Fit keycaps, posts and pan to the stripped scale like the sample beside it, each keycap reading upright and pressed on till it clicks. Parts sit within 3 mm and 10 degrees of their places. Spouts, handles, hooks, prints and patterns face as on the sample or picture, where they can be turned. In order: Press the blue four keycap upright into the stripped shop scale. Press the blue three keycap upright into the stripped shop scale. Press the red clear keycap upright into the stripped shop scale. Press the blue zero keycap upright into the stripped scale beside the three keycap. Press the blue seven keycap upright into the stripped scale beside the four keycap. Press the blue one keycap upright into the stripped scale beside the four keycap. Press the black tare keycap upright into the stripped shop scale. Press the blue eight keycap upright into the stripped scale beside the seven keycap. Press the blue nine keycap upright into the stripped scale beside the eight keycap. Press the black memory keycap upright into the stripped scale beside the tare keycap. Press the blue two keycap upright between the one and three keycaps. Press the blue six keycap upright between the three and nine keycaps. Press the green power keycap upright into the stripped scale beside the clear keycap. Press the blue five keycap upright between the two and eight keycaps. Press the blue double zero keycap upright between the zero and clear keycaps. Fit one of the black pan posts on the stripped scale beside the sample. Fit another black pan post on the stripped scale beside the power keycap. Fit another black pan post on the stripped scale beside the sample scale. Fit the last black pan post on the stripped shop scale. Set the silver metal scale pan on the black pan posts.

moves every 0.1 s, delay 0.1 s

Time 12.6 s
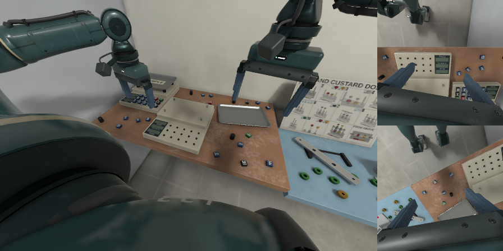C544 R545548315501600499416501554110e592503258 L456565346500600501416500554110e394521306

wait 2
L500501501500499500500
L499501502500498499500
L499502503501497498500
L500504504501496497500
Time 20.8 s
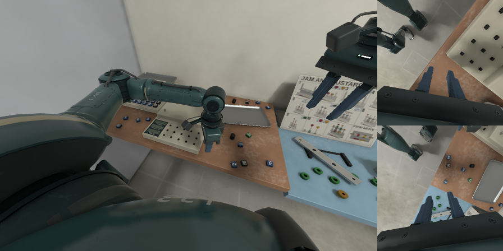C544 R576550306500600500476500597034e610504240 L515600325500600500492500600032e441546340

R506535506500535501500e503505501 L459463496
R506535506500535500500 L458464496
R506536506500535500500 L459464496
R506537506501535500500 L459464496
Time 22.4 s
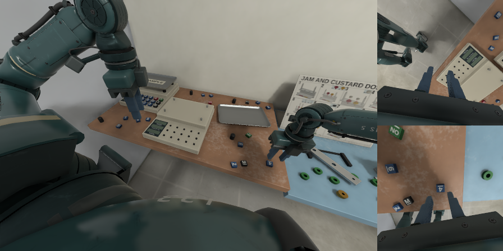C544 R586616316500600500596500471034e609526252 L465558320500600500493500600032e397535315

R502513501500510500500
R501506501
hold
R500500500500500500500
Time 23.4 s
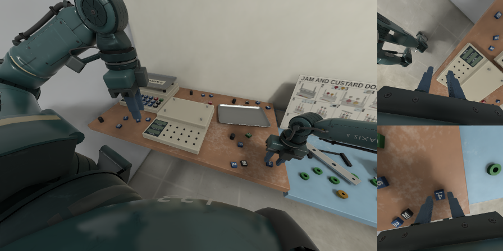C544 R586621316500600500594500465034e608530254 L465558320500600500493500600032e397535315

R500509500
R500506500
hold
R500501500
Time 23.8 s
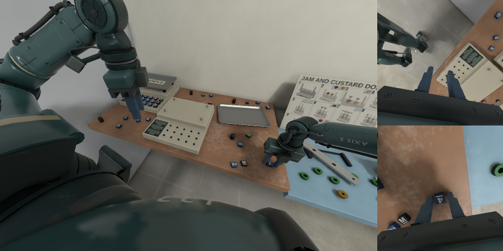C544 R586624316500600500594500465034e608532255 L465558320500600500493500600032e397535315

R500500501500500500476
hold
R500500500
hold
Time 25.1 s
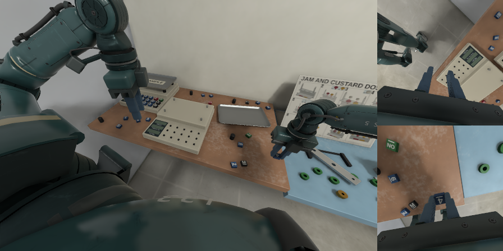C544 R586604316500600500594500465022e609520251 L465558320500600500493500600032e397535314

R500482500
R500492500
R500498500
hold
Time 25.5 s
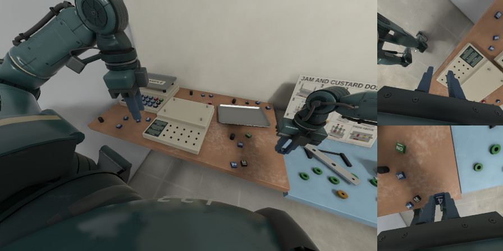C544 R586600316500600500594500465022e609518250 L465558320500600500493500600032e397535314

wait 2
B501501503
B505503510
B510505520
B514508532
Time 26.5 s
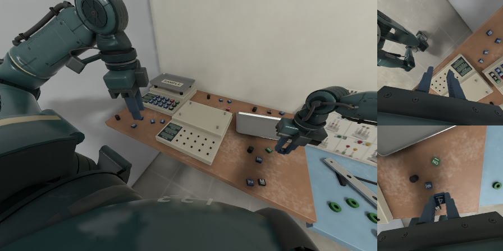C544 R586600316500600500594500465022e609518250 L465558320500600500493500600032e397535314

B531520570
B533521574
B534522576
B534523577
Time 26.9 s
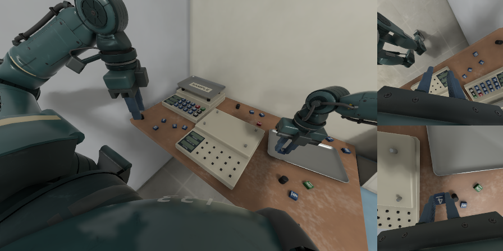C544 R586600316500600500594500465022e610518244 L465558320500600500493500600032e400535315

B533522576
B532521573
B530520568
B528518562
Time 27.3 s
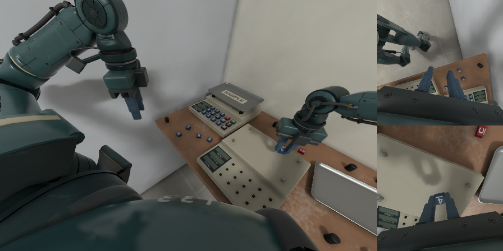C544 R586600316500600500594500465022e609518250 L465558320500600500493500600032e397535314

B525516556
B521514548
B517511538
B512507528
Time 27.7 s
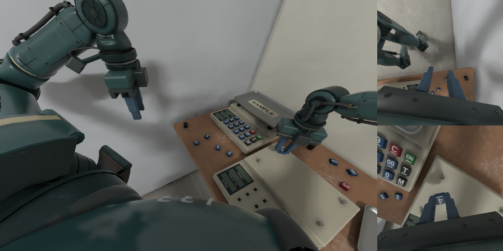C544 R586600316500600500594500465022e609518250 L465558320500600500493500600032e397535314

B508504517
B503502507
hold
hold
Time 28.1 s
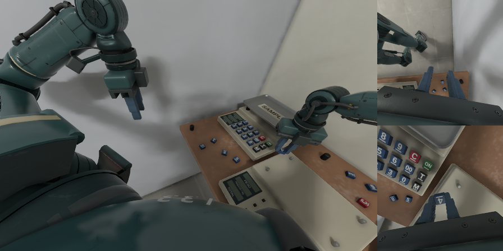C544 R586600316500600500594500465022e609518250 L465558320500600500493500600032e397535315

hold
hold
hold
hold
R499498498500497500500
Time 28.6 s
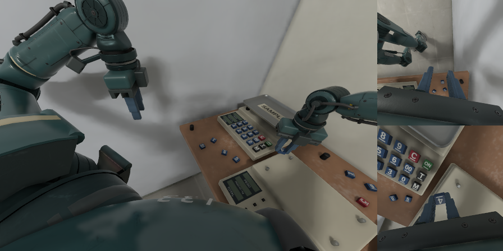C544 R586600316500600500594500465022e609518250 L465558320500600500493500600032e397535315

R497496496500493500500
R493496492500487500500
R489498488500480500500
R487500484500473500500
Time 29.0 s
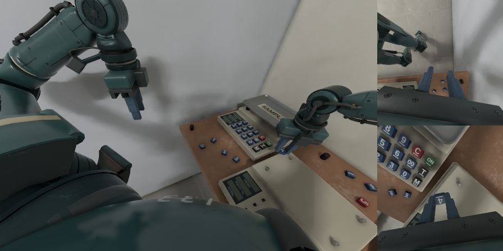C544 R584598314500600500598500480022e611517248 L465558320500600500493500600032e397535314

R484501481500468500500
R483502479500466500500
R483504479499466500500
R482505479499466500500e503499495
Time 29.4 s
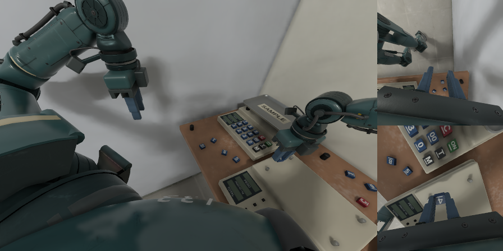C544 R577599305500600500596500528022e613517244 L465558320500600500493500600032e397535315

R482505479500465500500e502499496
R483505479500465500500e503501496
R483505480500466500500e503502497
R482506480500466500500e502502498
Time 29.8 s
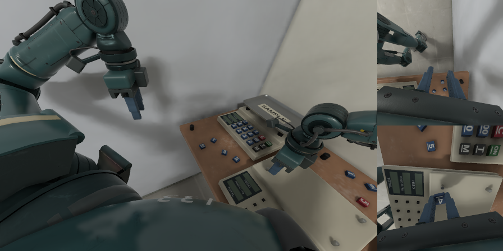C544 R570601296500600500568500574022e614517242 L465558320500600500493500600032e397535315

R482507479500465500500e502504499
R483507479499465500500e502504500
R483507479499466500500e500502502
R482508479500466500500e499502503
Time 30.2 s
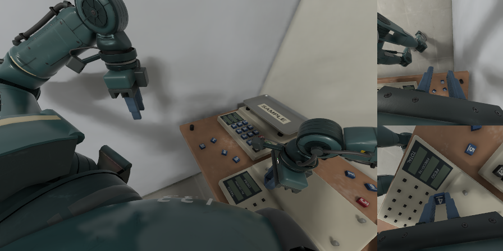C544 R562604286500600500520500598022e615519243 L465558320500600500493500600032e397535315

R483509480500467500500e499504504
R486509483500471500500e498504505
R489508487500477501500e498504504
R492507491499485501500
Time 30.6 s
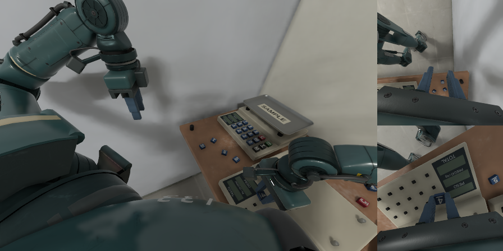C544 R555608278500600500474500596022e614520244 L465558320500600500493500600032e397535314

R495506494500491500500
hold
R500501500500499500500
hold
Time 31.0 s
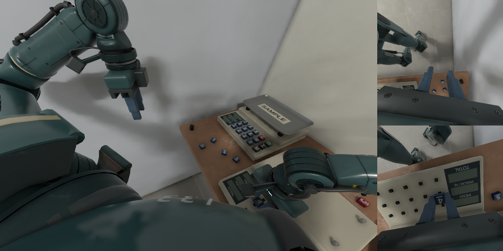C544 R553610276499600500462500593022e614521245 L465558320500600500493500600032e397535314

R500500500
hold
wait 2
R499504499
R497508499
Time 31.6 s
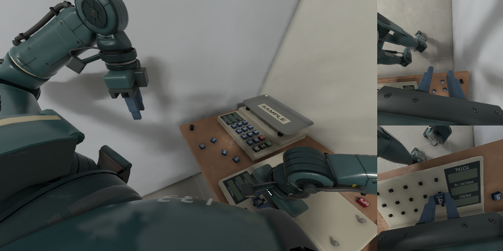C544 R553610276499600500462500592022e614522246 L465558320500600500493500600032e397535314

R498508499
R500506500
R500505500
R500506500
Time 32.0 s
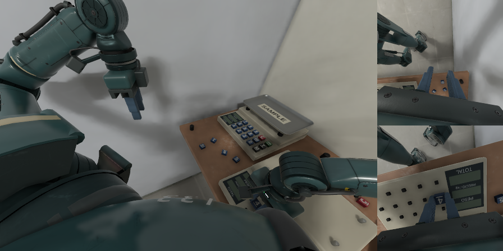C544 R553613276499600500462500592022e613524247 L465558320500600500493500600032e397535315

R500508500
R500510500
R500513500
R500515500
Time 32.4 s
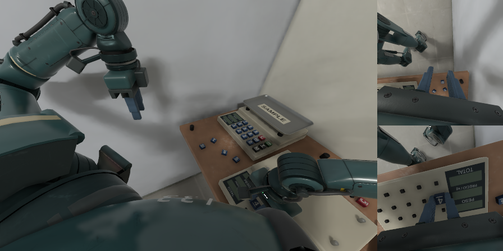C544 R553614276500600500462500592022e613524248 L465558320500600500493500600032e397535315

hold
R500514500
R500508500
R500501500
R500500500
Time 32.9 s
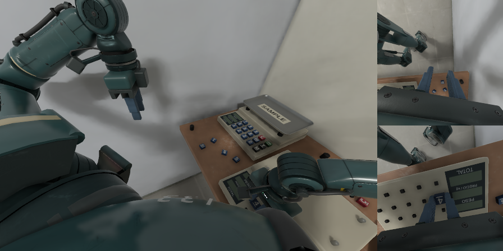C544 R553614276500600500462500593022e613524247 L465558320500600500493500600032e397535314

R500499500
hold
hold
R500499500500500500510
R500499500500500500504
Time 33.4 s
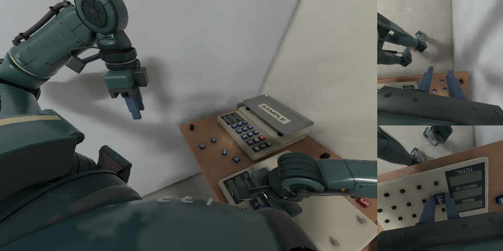C544 R553614276500600500462500593022e613524247 L465558320500600500493500600032e397535315

hold
hold
R500499500
R501492500500501500500
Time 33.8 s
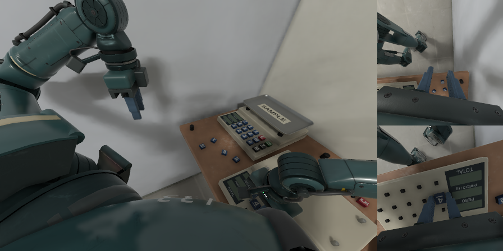C544 R553613276500600500462500593026e613524247 L465558320500600500493500600032e397535315

R506485502501504499505
R523482506503514498500e509485480
R539482511505525498500e516487468
R549486513507531498500e518493463
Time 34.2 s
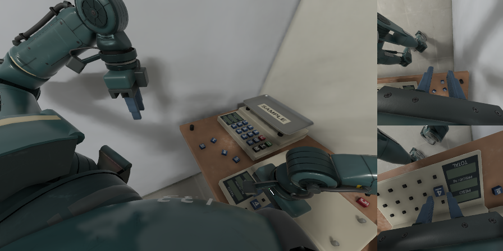C544 R562606279502600504482497598031e617519238 L465558320500600500493500600032e397535314

R552490514508533498500e516496464
R553493515509534498500e513501468
R553496514509534499500e511503470
R553498514510533500500
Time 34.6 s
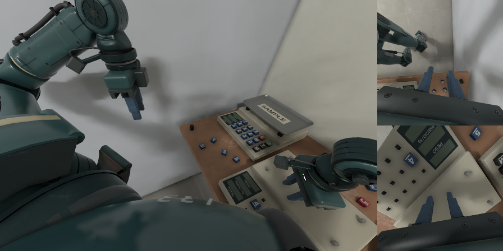C544 R585603285509599514533484593031e624519223 L465558320500600500493500600032e397535314

R553498515511533501500
R553499515511532502500
R553500514512532502500
R552501514513532503500e504508485
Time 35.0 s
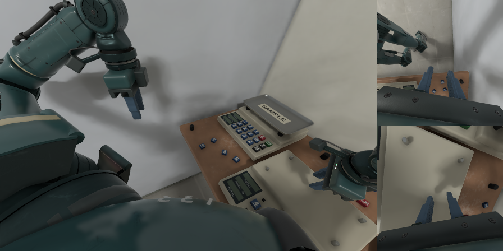C544 R606602291515596523570473566031e627523213 L465558320500600500493500600032e397535315

R552502514513532504500
R553502514513532505500
R553503514514531506500
R553504514515530507500
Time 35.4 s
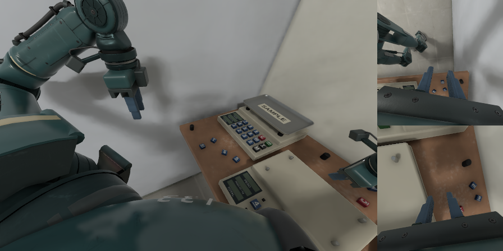C544 R629603297522592533594471519031e628528209 L465558320500600500493500600032e397535315

R552505514516530508500
R552508515516530508500e501512506
R551511515516528509500e500512509
R546517514515525509500e499515513
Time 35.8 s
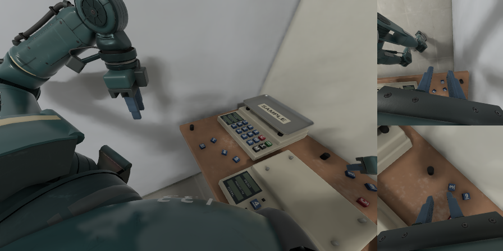C544 R656607305529585543592488463031e629534211 L465558320500600500493500600032e397535314

R539523511513521508500
R522523507508512504500
R506519503503504501500
R499511502
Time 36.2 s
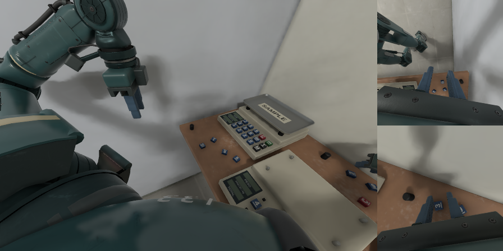C544 R667615308532582547583500444031e628539216 L465557320500600500493500600032e397535315

R499504501
hold
hold
hold
R497501499
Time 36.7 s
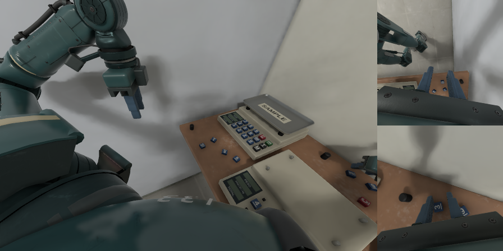C544 R666617308532582547583500444031e628540217 L465557320500600500493500600032e398535315

R495501499
R493502498500499500500
R492504498
R493506498500499500500
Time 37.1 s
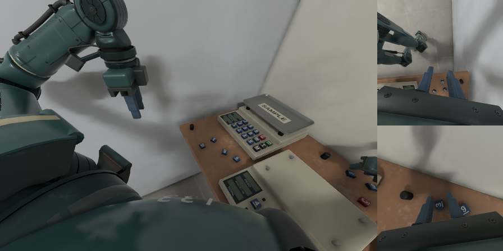C544 R664618307531582548584500445031e629540215 L465557320500600500493500600032e398535315

R494507499
R497509499
R499510500
R500508500
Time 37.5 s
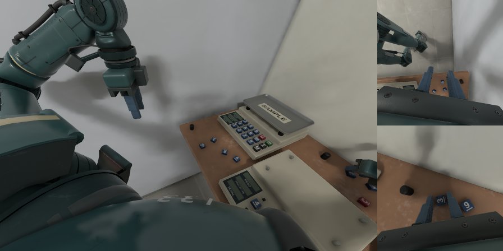C544 R662621307531582548584500446031e629541216 L465557320500600500493500600032e398535315

R500505501
hold
hold
R500500499500500500479
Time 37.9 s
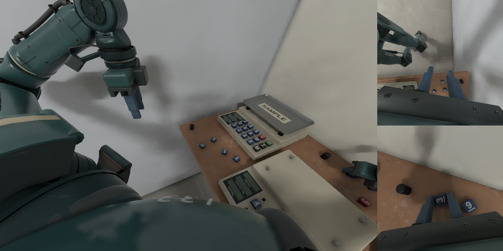C544 R662623307531582548584500446031e628542216 L465557320500600500493500600032e398535315

hold
hold
hold
hold
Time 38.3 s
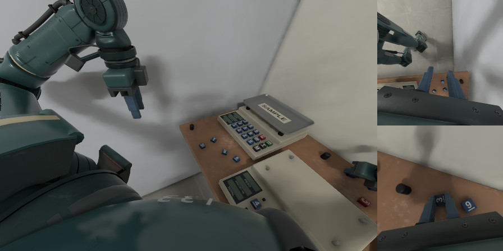C544 R662623307531582548584500446021e628542216 L465557320500600500493500600032e398535315

hold
R500493500
R500483500500499500500
R497469499499497499500
R493461497496494497500
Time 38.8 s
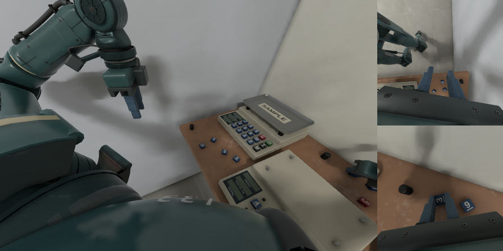C544 R662618306531582548585499447021e629539213 L465557320500600500493500600032e398535315

R483468492490486492500e501479491
R473481488484478489500e499478494
R470489486481474488500e499484497
R470493486481473488500e499489498
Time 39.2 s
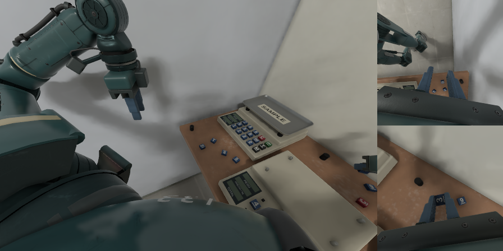C544 R653606302531586541594480471021e629531210 L465558320500600500493500600032e397535315

R470494486481472489500e498485501
R469496485481472491500e499493500
R469496486481472492500e500499499
R470497486482472492500e499496503
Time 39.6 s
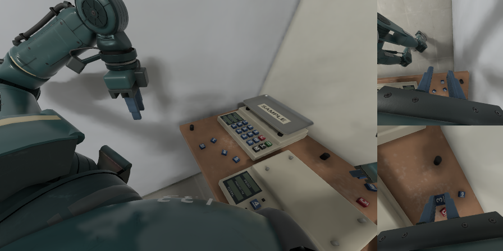C544 R640603296530591529591464521021e629528209 L465558320500600500493500600032e397535314

R469497487482471493500e498491506
R469497486481471495500e497488508
R470498486481471496500e497489509
R470498486482470497500e496490511
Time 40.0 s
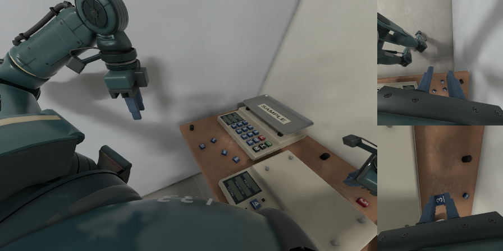C544 R626602289529594516567468567021e627524213 L465558320500600500493500600032e397535314

R470499486482470497500e496490512
R469499486482470498500e496492513
R469499486483470500500e495491513
R470499486483470501500
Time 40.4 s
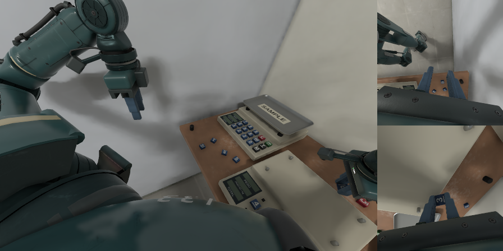C544 R611601282528596502522492597021e625519218 L465558320500600500493500600032e397535314

R470500486482470502500
R469500486482470503500
R469500486483471504500
R469500486483471505500
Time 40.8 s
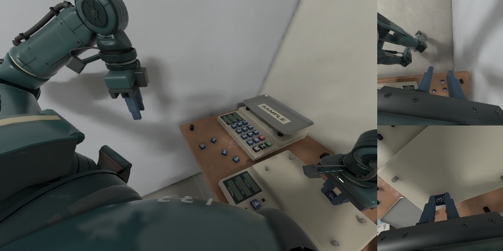C544 R599601276527596490481515597021e622517226 L465558320500600500493500600032e397535314

R470501486483470506500
R470502485483470507500e490498521
R470502485483471508500
R469501486483471509500
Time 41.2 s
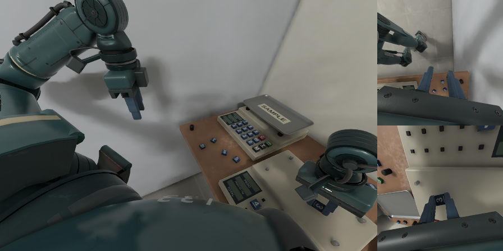C544 R586601270526594477439534571021e618517235 L465558320500600500493500600032e397535315

R469502486484471510500
R470503486484471511500
R470504486484472512500
R469504486484472513500
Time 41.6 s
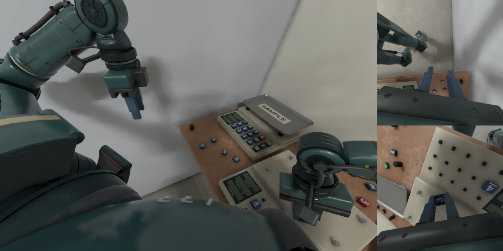C544 R571602263524590463408534522021e614521245 L465558320500600500493500600032e397535315

R469505485484473514500e486513523
R470507486484474515500e485516523
R472508487486476515500e488519519
R476510488488479513500e488520517
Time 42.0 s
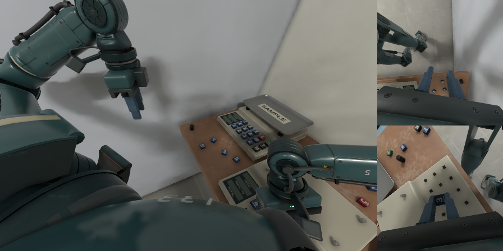C544 R559605257522585452403515482021e608528255 L465558320500600500493500600032e397535315

R484511492491485509500e490518513
R490510496495492506500e495512507
R496506498498497503500
hold
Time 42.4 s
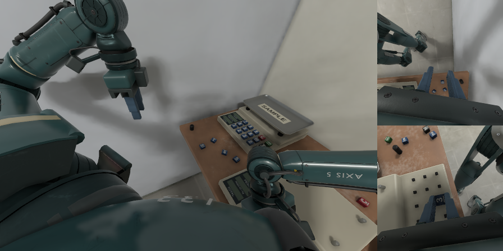C544 R552609254522582447407500462021e605534258 L465558320500600500493500600032e397535314

R500500500
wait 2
R501502501
R501504501
R501505500
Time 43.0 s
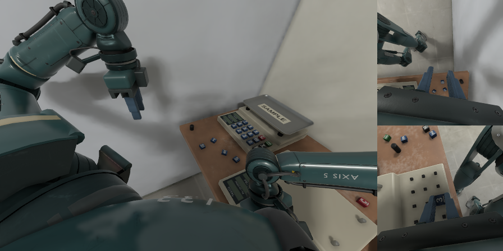C544 R553610254522582447407500462021e605534259 L465558320500600500493500600032e397535315

R501505500
R500506500
R500507500
R500507500
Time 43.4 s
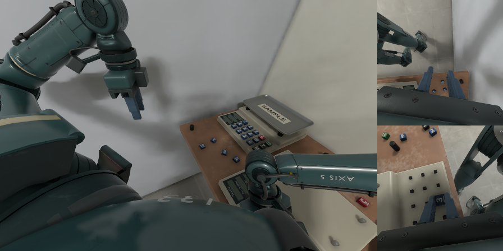C544 R553612254522582447407500462021e605536259 L465558320500600500493500600032e397535315

R500509501
R500511500
R501512500
R501513500
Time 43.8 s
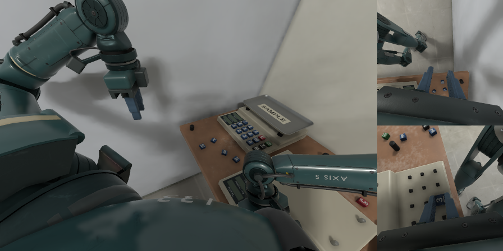C544 R553613254522581446408500462021e604536260 L465558320500600500493500600032e398535315

R501512500
R501506500
R501500500
R500499500
hold
